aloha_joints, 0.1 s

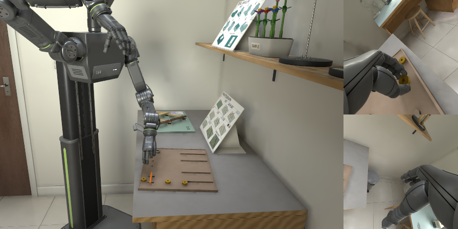R joints -2 122 23 116 -74 62 -140, 453 -307 581, 0 0 -100, 100 0 0, 81, tips 13 -10 103, 18 89 104, 3 90 105, -11 90 102, -24 88 86. L joints 18 10 -53 86 27 -53 -12, 410 -73 62, 0 0 -100, -50 87 0, 17, tips 13 -25 104, 20 -54 105, 5 -55 105, -8 -35 48, -18 -34 43. Torso joints 916. Base. Camera 1067 -1019 657, -46 83 -30, 87 50 3
[0.309, 0.170, -0.928, 1.506, 0.472, -0.923, -0.204, 0.21, 0.013, -0.025, 0.104, 0.020, -0.054, 0.105, 0.005, -0.055, 0.105, -0.008, -0.035, 0.048, -0.018, -0.034, 0.043, -0.027, 2.137, 0.408, 2.029, -1.297, 1.088, -2.451, 1.00, 0.013, -0.010, 0.103, 0.018, 0.089, 0.104, 0.003, 0.090, 0.105, -0.011, 0.090, 0.102, -0.024, 0.088, 0.086, 0.916, 0.000, 0.000, 0.000]

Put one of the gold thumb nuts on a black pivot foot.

[0.292, 0.206, -0.905, 1.554, 0.464, -0.938, -0.179, 0.03, 0.015, -0.039, 0.100, 0.019, -0.046, 0.103, 0.005, -0.048, 0.103, -0.008, -0.035, 0.048, -0.018, -0.034, 0.043, -0.027, 2.138, 0.408, 2.030, -1.297, 1.088, -2.450, 1.00, 0.013, -0.010, 0.103, 0.018, 0.089, 0.104, 0.003, 0.090, 0.105, -0.011, 0.090, 0.102, -0.024, 0.088, 0.086, 0.916, 0.000, 0.000, 0.000]
